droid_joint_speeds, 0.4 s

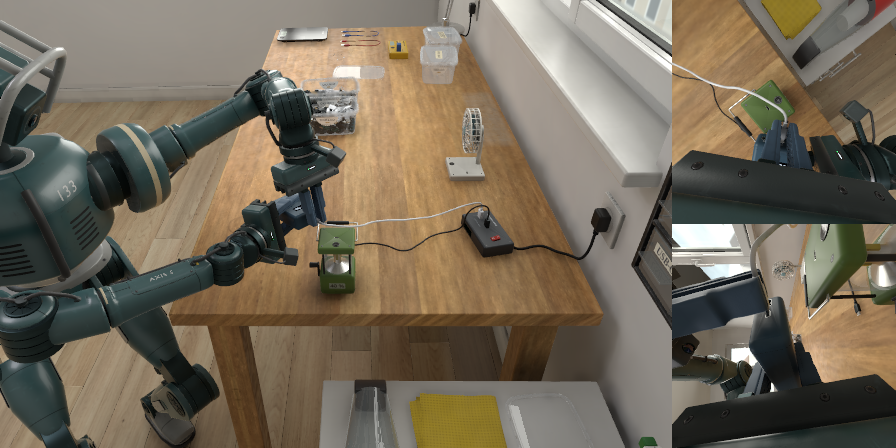R joints 86 -22 -95 60 1 24 -15, 334 399 149, -27 96 -6, 21 0 -98, 30. L joints -34 107 56 107 -77 96 25, 415 387 175, 21 2 -98, -10 -99 -4, 10. Torso joints 182. Camera 1038 -123 761, -60 53 -60, 69 73 -3

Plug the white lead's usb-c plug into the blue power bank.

[0.00, 0.00, 0.00, 0.00, 0.00, 0.00, 0.00, 1.00, 0.02, -0.03, 0.00, 0.04, 0.00, 0.02, 0.02, 1.00, 0.000]
